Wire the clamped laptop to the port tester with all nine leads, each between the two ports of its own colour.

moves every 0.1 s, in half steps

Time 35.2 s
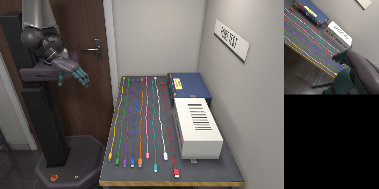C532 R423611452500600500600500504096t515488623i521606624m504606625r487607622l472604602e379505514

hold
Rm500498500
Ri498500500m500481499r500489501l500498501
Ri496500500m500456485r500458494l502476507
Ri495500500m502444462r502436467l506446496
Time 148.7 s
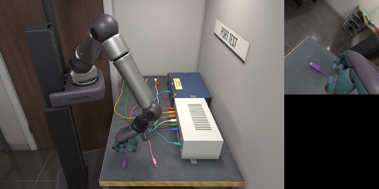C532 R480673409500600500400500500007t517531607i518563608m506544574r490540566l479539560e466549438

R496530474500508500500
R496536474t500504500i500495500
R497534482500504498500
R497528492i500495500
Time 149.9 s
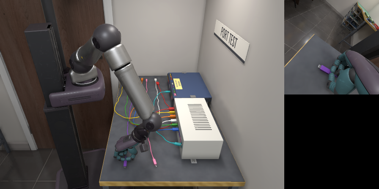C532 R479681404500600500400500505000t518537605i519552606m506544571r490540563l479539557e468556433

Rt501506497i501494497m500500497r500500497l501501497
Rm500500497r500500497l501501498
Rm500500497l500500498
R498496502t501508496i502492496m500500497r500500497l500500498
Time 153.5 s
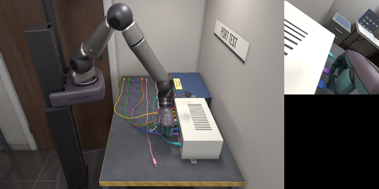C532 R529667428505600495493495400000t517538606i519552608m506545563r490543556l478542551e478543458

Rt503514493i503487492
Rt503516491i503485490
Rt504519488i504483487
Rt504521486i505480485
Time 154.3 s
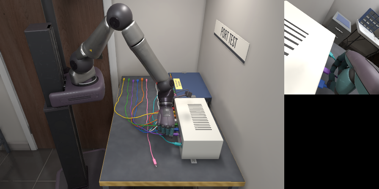C532 R529667428505600497493497400000t517539606i519552608m506545563r490543556l478542551e478543458

R516496503t505525481
R524498502
R528498502
R526498502
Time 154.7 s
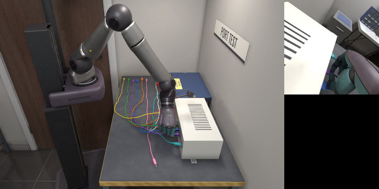C532 R531667428505600498492499400000t516539606i519552608m506545563r490543556l478542551e478543457

R520498502
hold
hold
R506498502
R496498502
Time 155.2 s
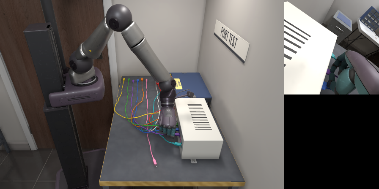C532 R531667428505600498492499400000t516539606i519552608m506545563r490543556l478542551e478544457

Rt504519487i504483486m500500502r500499502l500499501
Rt502505495i501498495m500500504r501496504l501499503
Rt501494501i499509499m500497508r500498508l501497506
Rt501491502i499511500m500499509r500499507l501498507
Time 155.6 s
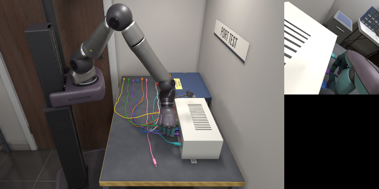C532 R531667428505600498493499400000t517538605i519555607m506544567r490540560l478540554e477543457

Rt501490503i498511501r500500505
R496496500t501492501i499504501
R488480501500502500500t501495499m500500502r500500502l500500501
R478464500500506500500r500500501
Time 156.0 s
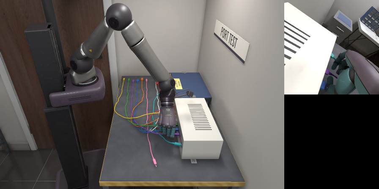C532 R530666428505600499493499400010t518528607i518564608m506543573r490540565l479539559e477542457

R469464492500520500500t500501499
R463476485500536502500t499503500
R458492477500552502500
R454500473500562502500t500502500
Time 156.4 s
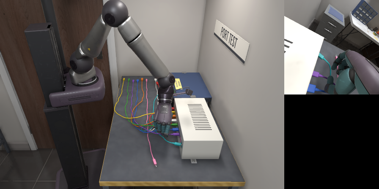C532 R525661426505600498475499403008t517530606i518563608m506543574r490540566l478539559e474540458

R452504474502566502500
R454506473502568502500
R456512473502570502500
R458516471502570502500
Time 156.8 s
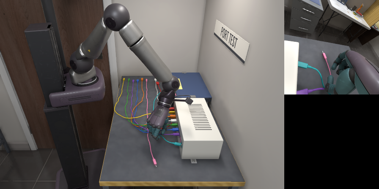C532 R517663421503600497438499421007t518531606i518563608m506543574r490540566l479539559e475543454

R460520471504568502500
R462524471504568502500
R464528473504568502500
R466530475502566502500
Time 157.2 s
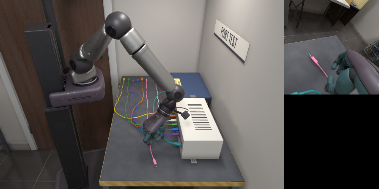C532 R510667416501600499411500454007t518531606i518563608m506543574r490540566l479539559e477549448

R470528476502560500500
R474524480502550500500
R481516483502538500500
R487510489502526500500
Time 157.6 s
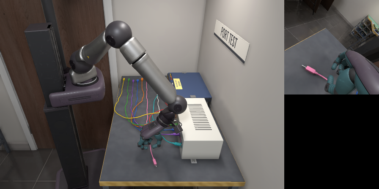C532 R506672412500600500401500484007t518531606i518563608m506543574r490540566l479539559e477556442

R492504495
R494502498500506500500
hold
hold
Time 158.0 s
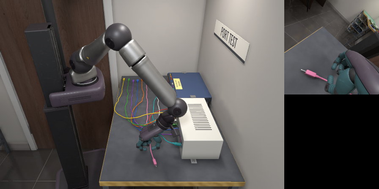C532 R505672411500600500400500491007t518531606i518563608m506543574r490540566l479539559e477557440

R506506494500494500500
R513514487500488500500
R520524478500482500500
R522530474500480500500t500504500i501495500
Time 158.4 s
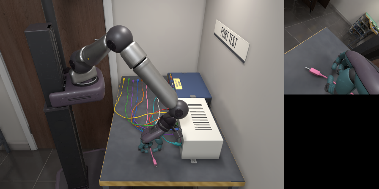C532 R507674410500600500401500486007t518531606i518563608m506543574r490540566l479539559e479559440

R516534479500484498500
R509532487i501495500
R502520496t500502500i501495500
R500508498500498500500i501495500
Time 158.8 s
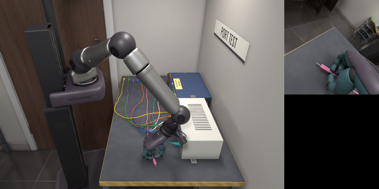C532 R510680406500600500402500478000t518535606i519558608m506543574r490540566l479539559e481564439

R498500500t500502500i500495500
Rt500502500i500495500
Rt500501500i500499500
Rt500503498i501496498m500500499r500500499
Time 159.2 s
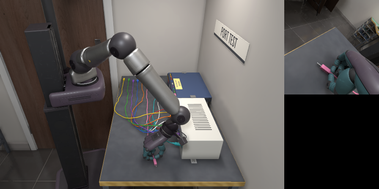C532 R510680406500600500403500478000t518536607i519553609m506543574r490540566l479539559e481564438

Rt501508495i502491494m500500497r500500497l501501498
Rt501511494i502488493
Rm500500497r500500497l501500497
Rm500500497r500500497l500500498
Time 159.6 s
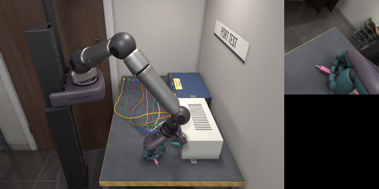C532 R510680406500600500403500478000t518537606i520552608m506543571r490540563l479540557e481564439

Rt501511495m500500497r500500497l500500498
R498498500m500500497r500500497l500500498
R499492490m500500497r500500497l500501498
R498486478
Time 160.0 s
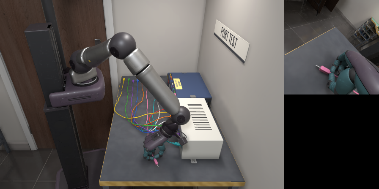C532 R510680406500600500403500478000t517538606i519552608m507543568r490540560l479540554e481564438

R497476460t502511494i502489493m500500497r500501497l500501498
R496470454500498500500
R500464468498486500500
R504462494498472500500m500501498r499501499l500501498e494464521
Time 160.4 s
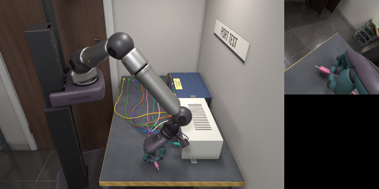C532 R510676399500600500403500475000t517538606i519552608m507543565r490541557l478541552e479564437

R506458520498456498500
R507456534498446498500
R507456542498438498500m500501499r500502499
R507458544498436498500
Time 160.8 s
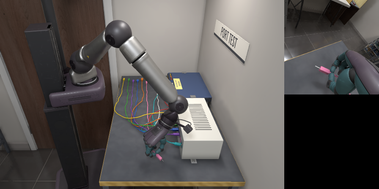C532 R511669403501600499415500448000t517538606i519552608m507545563r490542556l478542551e477553443

R508466546498434498500
R508472546498434498500
R507484544498436498500
R509492543498436498500
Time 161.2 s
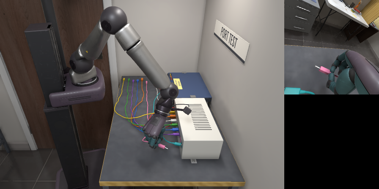C532 R513664410502600499442500419000t517538606i519552608m507545563r490543556l478542551e472543450

R509500543498436498500
R511504541500438498500
R519508537500446498500
R528512528500458498500
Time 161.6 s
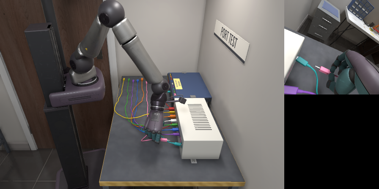C532 R516664417504600499476500403000t517538606i519552608m507545563r490543556l478542551e471539455

R538514519500472498500
R539514509
R528510502
hold
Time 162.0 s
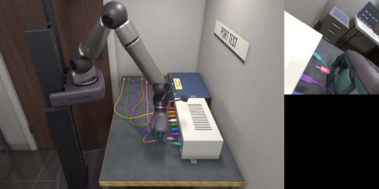C532 R522667420504600500488500401000t517538606i519552608m507545563r490543556l478542551e473541455

hold
hold
hold
R508498499
R516496501
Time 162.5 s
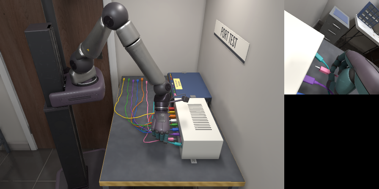C532 R523667420504600500488500401000t517538606i519552608m507545563r490543556l478542551e474542455

R520496500
R518498501
R514498501
R512500501
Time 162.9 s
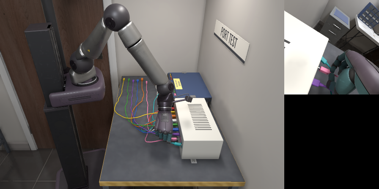C532 R526667420504600500488500401000t517538606i519552608m507545563r490543556l478542551e475543454

hold
hold
R500498500
hold
